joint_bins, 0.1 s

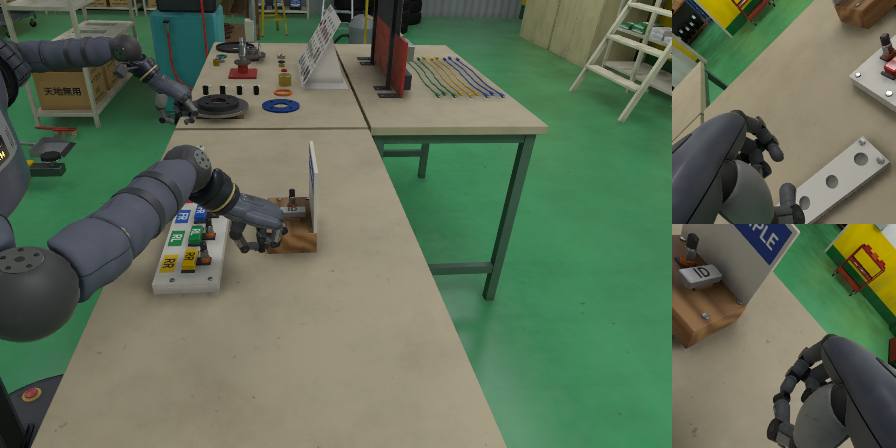R joints 77 52 -84 117 46 -68 62, 549 -170 96, 6 1 -100, 98 16 6, 1, tips 18 34 106, 18 56 109, 6 45 62, -10 42 56, -22 42 51. L joints 121 110 -119 126 80 -57 4, 400 419 123, 5 -1 -100, -96 26 -5, 14, tips 17 -27 106, 18 -67 108, 7 -44 74, -10 -40 66, -21 -39 60. Torso joints 653. Base. Camera 478 -925 621, 22 82 -52, 97 -24 3

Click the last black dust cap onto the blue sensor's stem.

127 116 128 130 123 117 138 0 128 128 128 128 128 128 128 128 128 128 128 128 128 128 128 128 128 128 128 128 128 128 36 128 128 128 128 128 128 128 128 128 128 128 128 128 128 128 128 128 128 128
